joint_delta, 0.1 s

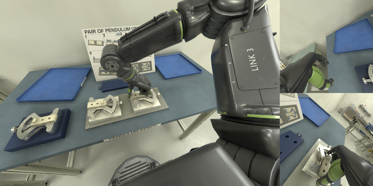R joints 129 17 -120 109 115 -97 169, 389 -124 67, 2 8 -100, -4 -100 -8, 61, tips 15 -5 124, 15 99 125, 6 43 74, -10 40 66, -22 39 59. L joints 121 86 -88 104 80 -90 30, 421 480 179, 0 0 -100, -96 -26 0, 49, tips 15 -14 124, 24 -79 126, 6 -79 125, -10 -40 66, -22 -39 59. Torso joints 289. Base. Camera 96 -24 407, 64 -22 -74, -33 -94 0

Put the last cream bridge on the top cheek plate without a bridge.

R537503495499526494479500t500500500i500500500m500500500r500500500l501500500 L500501500500500500500499t500500500i500500500m500500500r500500500l500500500 B500500500
